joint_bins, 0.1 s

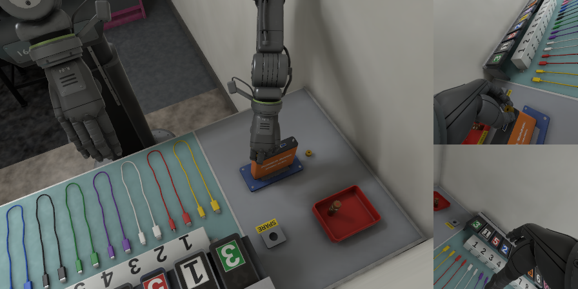R joints 137 5 -113 101 -84 67 -87, 468 75 379, 0 0 -100, 100 0 0, 81, tips 13 -10 103, 18 89 104, 3 90 105, -11 90 102, -24 88 86. L joints 53 78 -68 106 80 -43 -2, 491 343 129, -2 2 -100, -87 49 3, 8, tips 13 -30 104, 20 -50 106, 5 -50 105, -8 -33 50, -18 -34 45. Torso joints 783. Base. Camera 805 148 774, -50 16 -85, 39 92 -6

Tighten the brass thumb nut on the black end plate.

128 128 128 127 128 128 127 255 128 128 128 128 128 128 128 128 128 128 128 128 128 128 128 136 123 123 116 147 114 92 0 128 128 128 128 128 128 128 128 128 128 128 127 128 128 128 127 128 128 128
